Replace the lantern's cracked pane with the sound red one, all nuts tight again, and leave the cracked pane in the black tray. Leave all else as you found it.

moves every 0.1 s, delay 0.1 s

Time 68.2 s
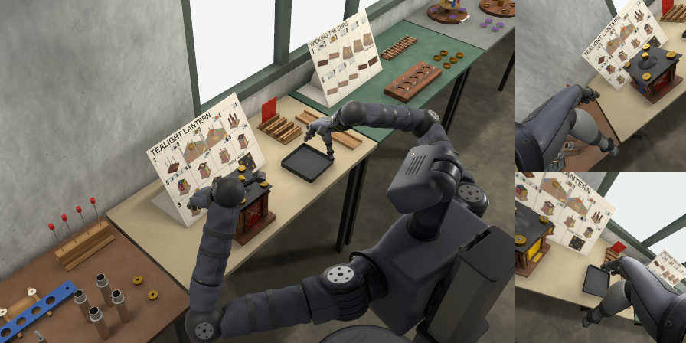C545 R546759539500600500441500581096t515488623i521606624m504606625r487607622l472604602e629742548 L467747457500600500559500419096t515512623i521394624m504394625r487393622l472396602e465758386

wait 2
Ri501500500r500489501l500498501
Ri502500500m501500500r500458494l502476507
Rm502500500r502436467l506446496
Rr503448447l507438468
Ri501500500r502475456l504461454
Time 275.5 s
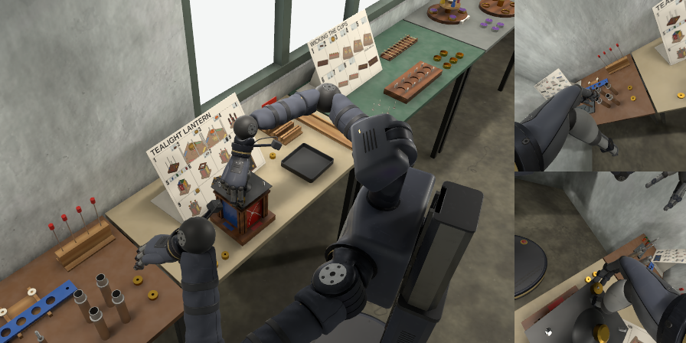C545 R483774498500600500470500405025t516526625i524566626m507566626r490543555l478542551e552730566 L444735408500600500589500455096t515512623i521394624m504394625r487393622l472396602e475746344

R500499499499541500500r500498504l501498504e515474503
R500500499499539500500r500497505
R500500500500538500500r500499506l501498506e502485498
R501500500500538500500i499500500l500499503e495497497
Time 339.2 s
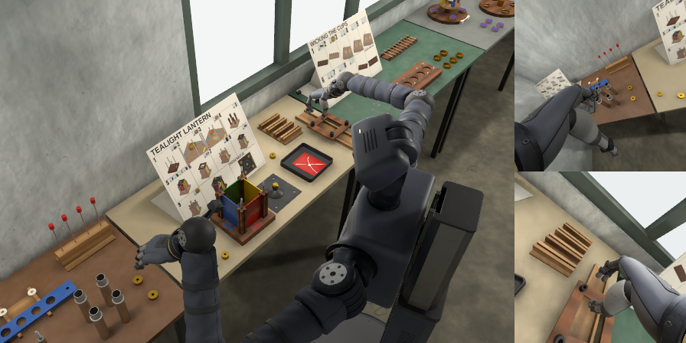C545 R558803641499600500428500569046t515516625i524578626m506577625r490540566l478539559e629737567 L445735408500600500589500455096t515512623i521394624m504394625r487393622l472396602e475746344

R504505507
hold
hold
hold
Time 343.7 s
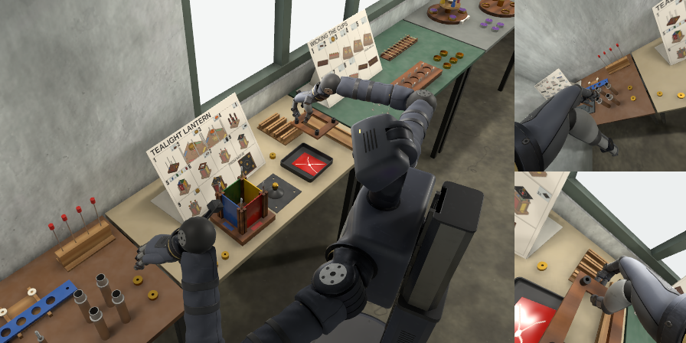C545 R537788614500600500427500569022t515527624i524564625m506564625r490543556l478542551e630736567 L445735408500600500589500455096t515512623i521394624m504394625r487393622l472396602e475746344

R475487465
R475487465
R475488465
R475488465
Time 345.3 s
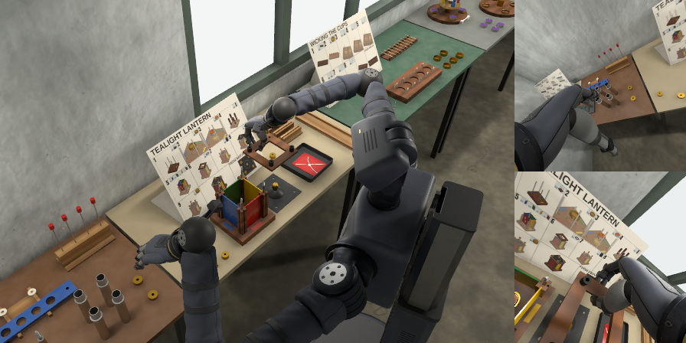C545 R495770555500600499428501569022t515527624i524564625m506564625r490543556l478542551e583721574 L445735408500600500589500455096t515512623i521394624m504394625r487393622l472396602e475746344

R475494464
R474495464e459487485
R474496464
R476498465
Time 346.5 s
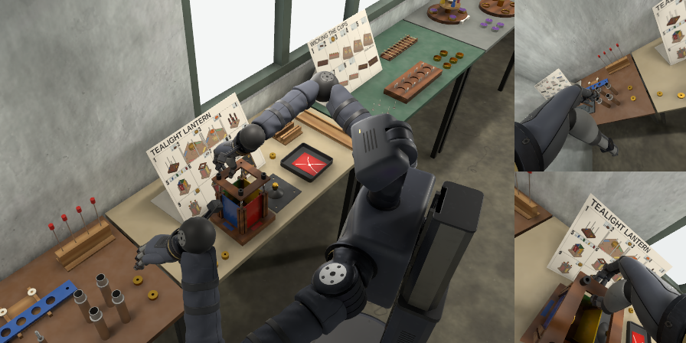C545 R471769521500600499428501569022t515527624i524564625m506564625r490543556l478542551e548715561 L445735408500600500589500455096t515512623i521394624m504394625r487393622l472396602e475745344

hold
R500501500
R500504501499500499500
R501506501
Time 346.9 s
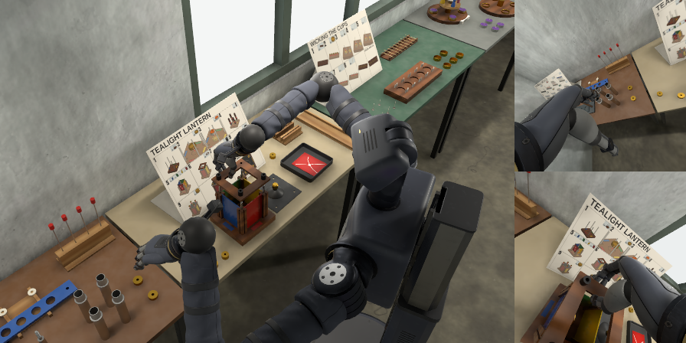C545 R471769521500600499428501570022t515527624i524564625m506564625r490543556l478542551e548715561 L444735408500600500589500455096t515512623i521394624m504394625r487393622l472396602e475745344

R500506501
R500506500e500499500
R500505500
R500503500
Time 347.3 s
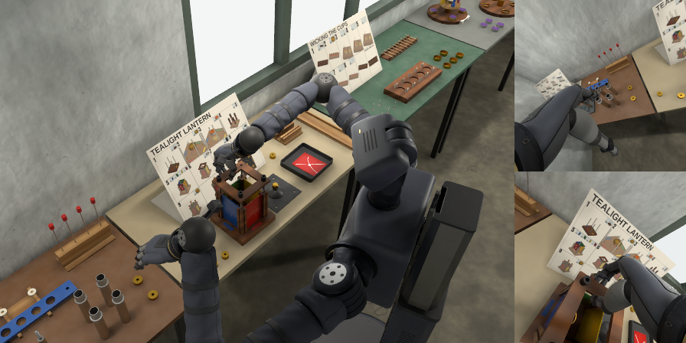C545 R471772522501600498429502570022t515527624i524564625m506564625r490543556l478542551e548716561 L444735408500600500589500455096t515512623i521394624m504394625r487393622l472396602e475745344

hold
R500500500
hold
hold
R501504500
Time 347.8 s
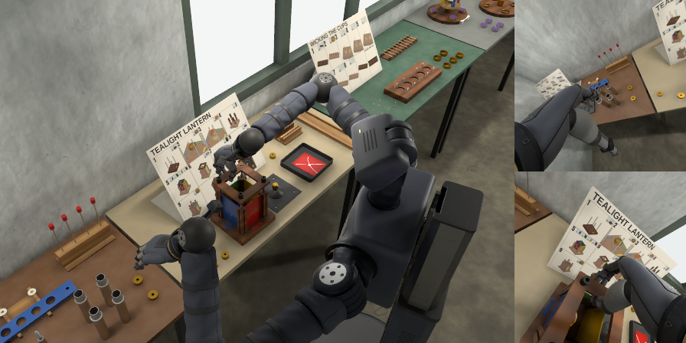C545 R471773522501600498428502570022t515527624i524564625m506564625r490543556l478542551e547716561 L445735408500600500589500455096t515512623i521394624m504394625r487393622l472396602e475745344

R501510500
R500514500t502527490m500490496
R500516500
R500516500
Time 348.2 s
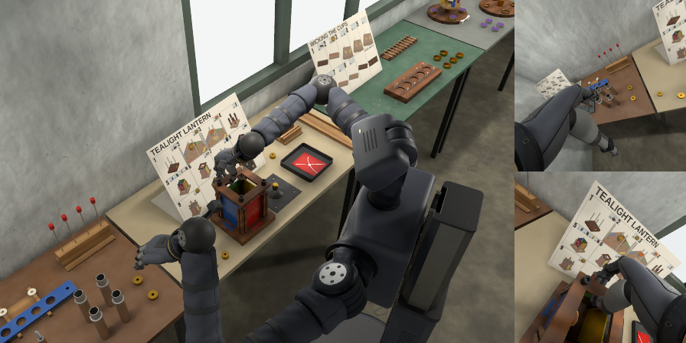C545 R471777522501600498428502570022t515527624i524564625m506564625r490543556l478542551e547718561 L445735408500600500589500455096t515512623i521394624m504394625r487393622l472396602e475745344

R500514499
R500510500
R500506500
hold
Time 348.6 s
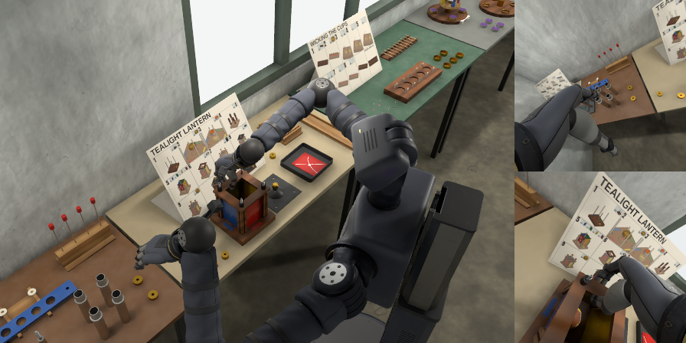C545 R471783522501600498428502570022t515527624i524564626m506564625r490543556l478542551e546721561 L445735408500600500589500455096t515512623i521394624m504394625r487393622l472396602e475745344

hold
hold
Rt501514496i499493498m500494498
Rt499500500i500499500m500499500
Rt500499500i500502500m500501500
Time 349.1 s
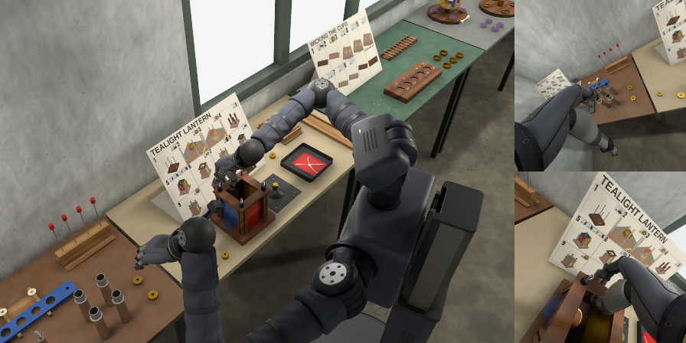C545 R471783522501600498429502570023t515526624i524564626m507565625r490543556l478542551e546722561 L445735408500600500589500455096t515512623i521394624m504394625r487393622l472396602e475745344

Rt500498500i500503500m500503500
Rt500497500i500504500m500504500
Rt500493500i500508500m500508500r500499502l500499501
Rt500494500r501497503l501497503
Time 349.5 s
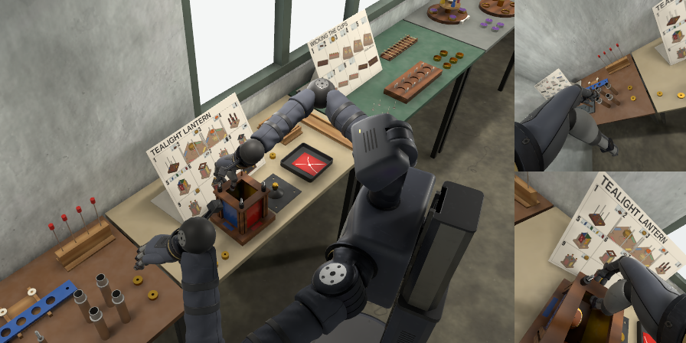C545 R471783522501600498428502570030t514523624i524568626m507568625r490543556l478542551e546722561 L445735408500600500589500455096t515512623i521394624m504394625r487393622l472396602e475745344

Rt501497500r500499505l501498505
Rr500499503
Rr500501505l500500502
Rr500499505l500501503
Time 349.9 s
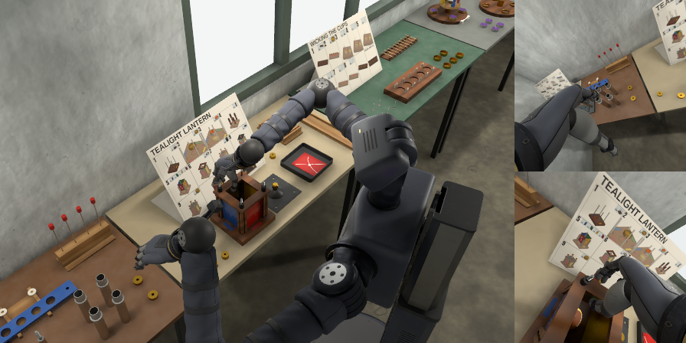C545 R471783522501600498428502570040t515519624i524574626m507574625r490541561l479539555e546722561 L445735408500600500589500455096t515512623i521394624m504394625r487393622l472396602e475745344

Rr500499505l500500503
R500496500
R500489500
R500481500l500500501
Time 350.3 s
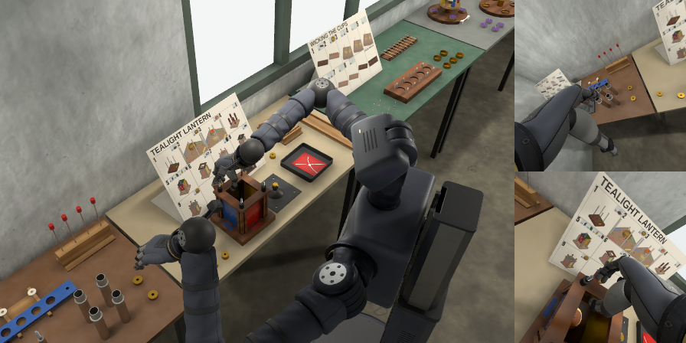C545 R471782522501600498428502570040t515519624i524574626m507574625r490540566l478539558e546722561 L444735408500600500589500455096t515512623i521394624m504394625r487393622l472396602e475745344

R501473500e504485499
R503470503l501500501e507482500
R507471507501500500500
R517475517502499498500
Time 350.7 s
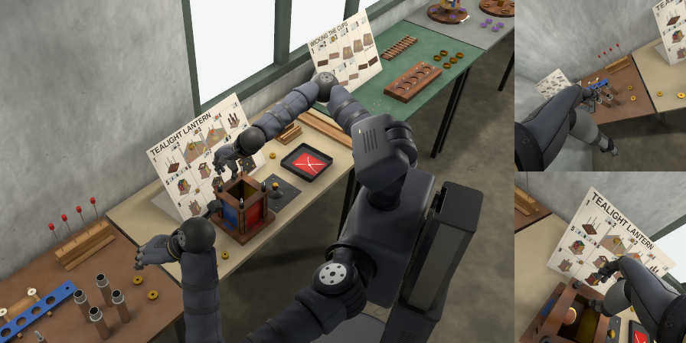C545 R472771523501600498428502570040t515519624i524574626m507574625r490540566l479539559e548716561 L444735408500600500589500455096t515512623i521394624m504394625r487393622l472396602e475745344

R529480529503499497500
R539485539504499496500
R543489543505498496500e551500520
R544492545505498496500e555501517
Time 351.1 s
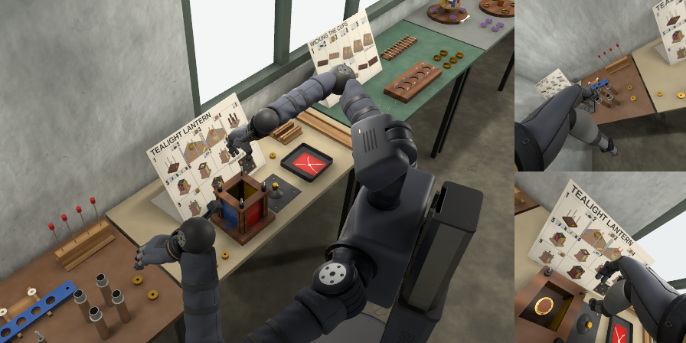C545 R485763536505600503427501569040t515519624i524574626m507574625r490540566l479539559e561713567 L444735408500600500589500455096t515512623i521394624m504394625r487393622l472396602e475745344

R544494545505498496500
R545495544505498496500
R545496545505498495500
R544498545505499495500
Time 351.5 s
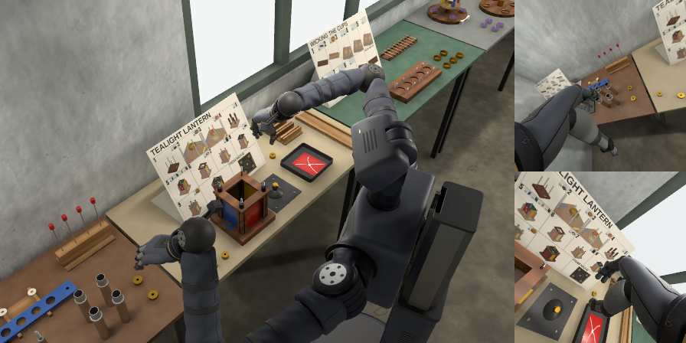C545 R502760553509599510426500567040t515519624i524574626m507574625r490540566l479539559e586717574 L444735408500600500589500455096t515512623i521394624m504394625r487393622l472396602e475746344

R544499545505499496500
R544499544505498496500
R545499544505498496500
R545500545505498496500
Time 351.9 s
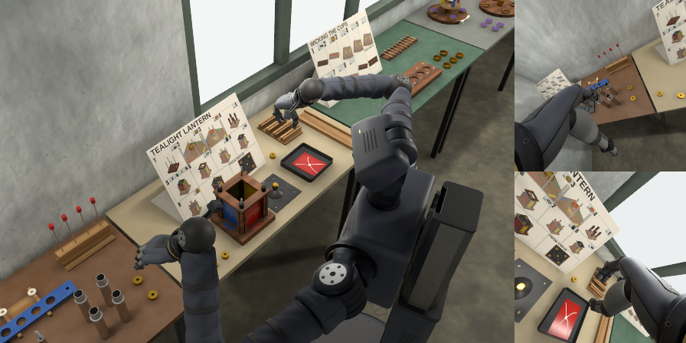C545 R524759575515597518424500564040t515519624i524574626m507574625r490540566l479539559e610726574 L445735408500600500589500455096t515512623i521394624m504394625r487393622l472396602e475746344

R544502545505499496500
R544503545505499496500
R544503545505498496500e534521482
R544504544505498496500e529522482
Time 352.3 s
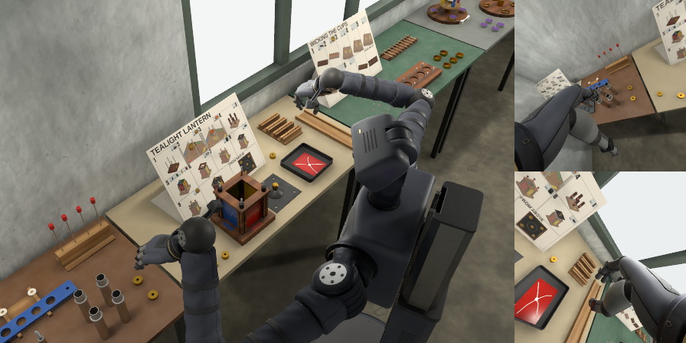C545 R544760595520595525422500563040t515519624i524574626m507574625r490540566l479539559e629735567 L445735408500600500589500455096t515512623i521394624m504394625r487393622l472396602e475746344

R542506542505498496500e525520483
R536509535505499496500e520515485
R527511526504499497500
R516508516
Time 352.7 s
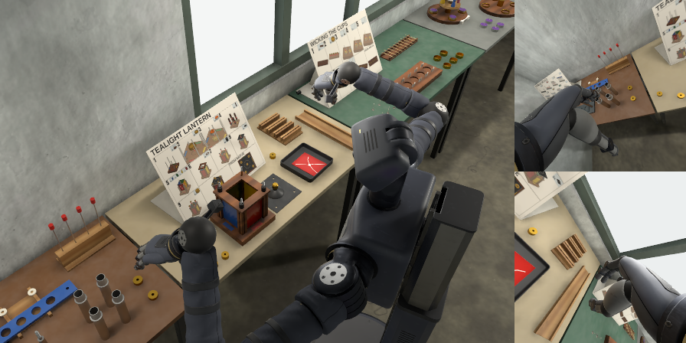C545 R561763612525591532421500561040t515519624i524574626m507574625r490540566l479539559e640744560 L445734408500600500589500455096t515512623i521394624m504394625r487393622l472396602e475746344

R507504507501500499500
hold
hold
hold
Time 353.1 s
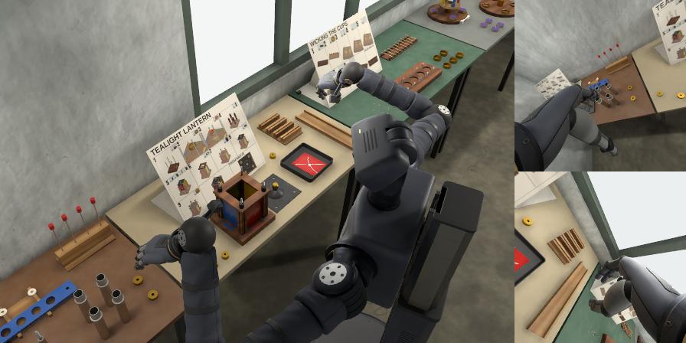C545 R564765615526591533420500561040t515519624i524574626m507574625r490540566l479539559e642745558 L445735408500600500589500455096t515512623i521394624m504394625r487393622l472396602e475746344

Ri500502500
Rt499493501i498510501m499492497
Rt499482501i495521501m498478480
Rt500474500i493526499m499471460
Rt501476498i494521497m501479455
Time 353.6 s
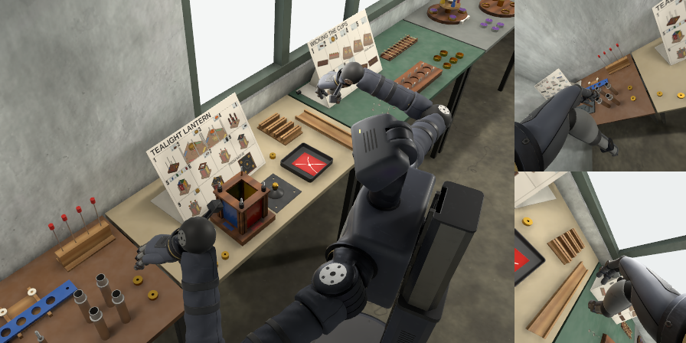C545 R564765615526591533421500561044t515516625i523580626m506570623r490540566l479539559e642745558 L445735408500600500589500455096t515512623i521394624m504394625r487393622l472396602e475746344

Ri496511497m501492471
Rm501498490
Rm500500496
hold
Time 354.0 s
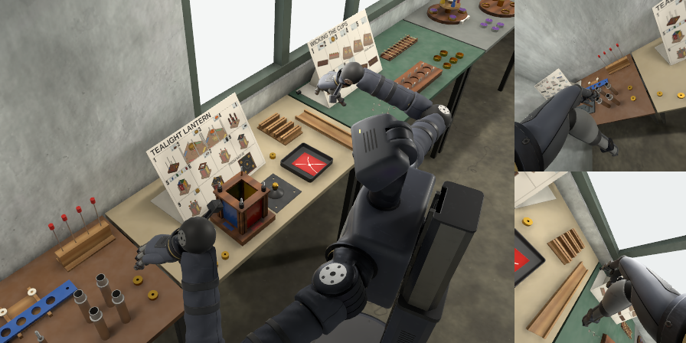C545 R564765615526591533421500561071t515489623i516605624m506543577r490540566l479539559e642745558 L445735408500600500589500455096t515512623i521394624m504394625r487393622l472396602e475746344

B500500497
B501500489
B503500477
L500500501 B504500465
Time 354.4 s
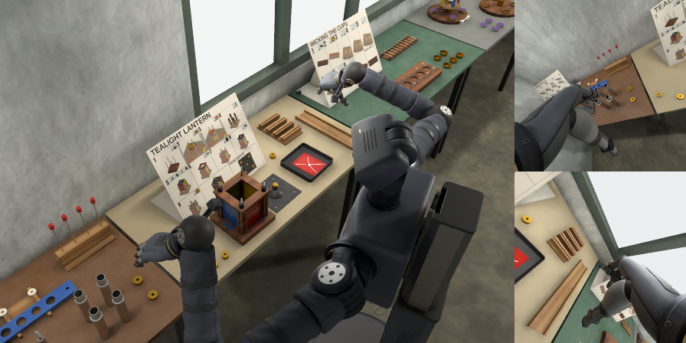C545 R567765615526591533422500562071t515488623i515605624m506544574r490540566l479539559e643745558 L444735411500600500588500453096t515512623i521394624m504394625r487393622l472396602e474746346

R501501501 L500500502 B505500454
L500500502 B506500445
R502500500 B507500437
B508500430
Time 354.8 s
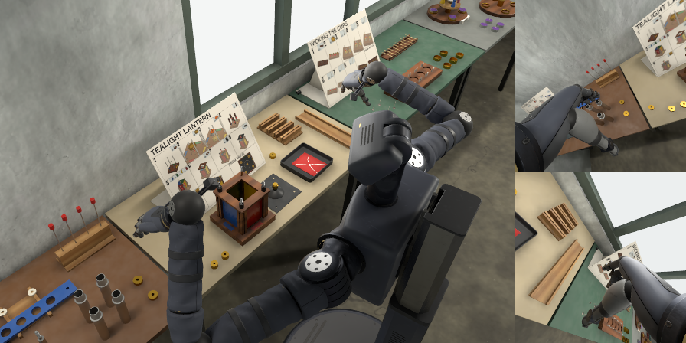C545 R591765617531591529431500573071t515488623i515605624m506544574r490540566l479539559e657745550 L440735433500600500581500441096t515512623i521394624m504394625r487393622l472396602e461746361

B508499424
L500500501 B509499421
R501500500 B509499420
B509499421
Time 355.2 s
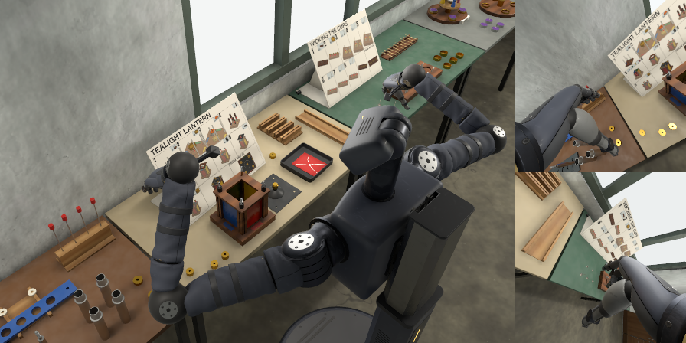C545 R629765612536591521450500586071t515488623i515605624m506544574r490540566l479539559e677745532 L440735467500600500566500425096t515512623i521394624m504394625r487393622l472396602e445746392

B509499424
B508499429
B507500434
B507500442
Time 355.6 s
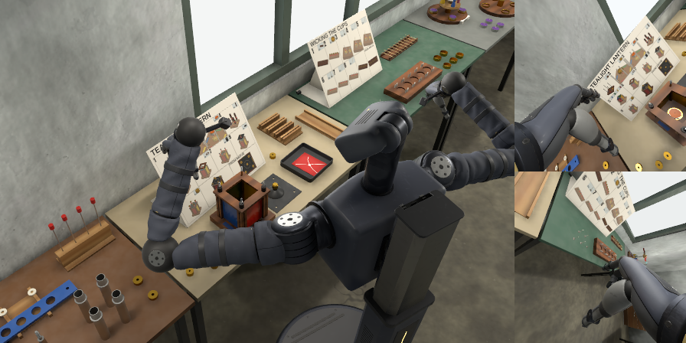C545 R664765599540591512470500595071t515488623i515605624m506544574r490540566l479539559e693745510 L447735500500600500547500412096t515512623i521394624m504394625r487393622l472396602e436746426

B506500451
R499500500 L499500499 B504500462
R498500500 B503500473
B502500486
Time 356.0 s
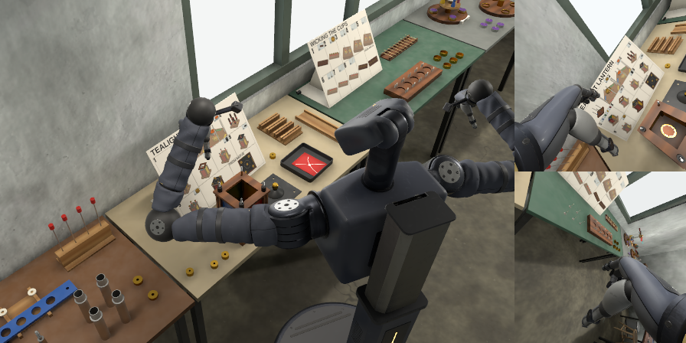C545 R684765588541591507483500599071t515488623i515605624m506544574r490540566l479539559e701745493 L455735518500600500535500406096t515512623i521394624m504394625r487393622l472396602e434746449

R498499501 L499500498 B501500498
B503500511
B505500524
B508500536
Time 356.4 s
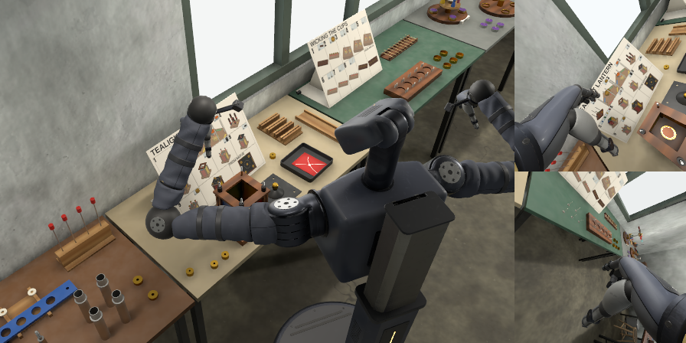C545 R684765588541591507484500599071t515488623i515605624m506544574r490540566l479539559e702745493 L456734519500600500534500406096t515512623i521394624m504394625r487393622l472396602e434746451

R498500501 L499500500 B511500547
R498500501 B513501556
B515501564
L499500499 B516501570
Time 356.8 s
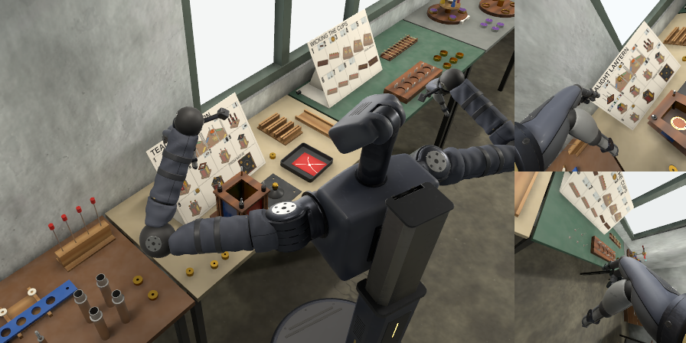C545 R662765605540591512471500596071t515488623i515605624m506544574r490540566l479539559e692745514 L445734506500600500547500412096t515512623i521394624m504394625r487393622l472396602e432745437

R499499500 B517501574
L499500499 B518501577
B518501577
R499500500500499500500 B518501575
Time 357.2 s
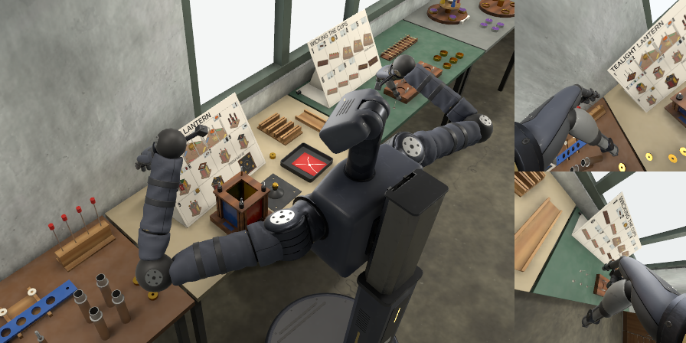C545 R615765630536591522448500585071t515488623i515605624m506544574r490540566l479539559e671745545 L429734480500600500567500426096t515512623i521394624m504394625r487393622l472396602e434745412

B517501571
B515501565
L501500500 B513501557
R502500499 B511501548
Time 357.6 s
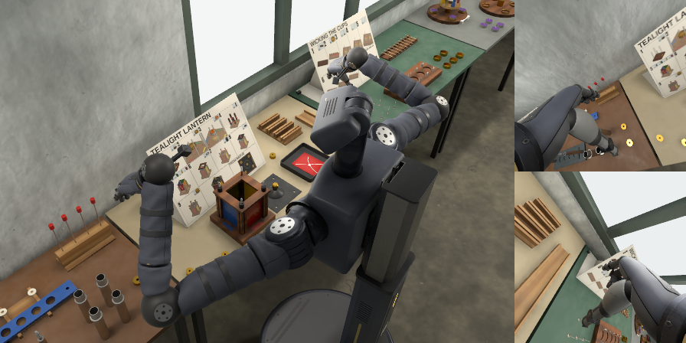C545 R572765641531591529431500572071t515488623i515605624m506544574r490540566l479539559e644745570 L422735455500600500581500441096t515512623i521394624m504394625r487393622l472396602e441745389

R502500500 B508501537
R502500500 B505501524
L501499501 B503500511
R503500500500501500500 L501499502
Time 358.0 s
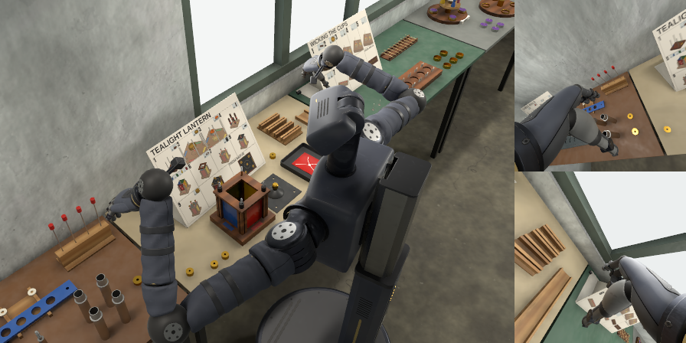C545 R552765642528591532424500565071t515488623i515605624m506544574r490540566l479539559e628745581 L421735443500600500586500450096t515512623i521394624m504394625r487393622l472396602e447746378

hold
hold
hold
R498507510501500499500t500501500i500499500
